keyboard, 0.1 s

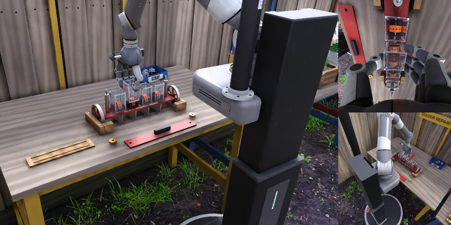R -148 547 1279, -1 100 1, -60 -1 80, 47, tips 0 -36 176, 30 34 178, 0 34 178, -30 34 178. Base. Camera 719, 2 47 88, 100 -4 0

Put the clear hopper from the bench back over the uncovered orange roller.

> f2 x15
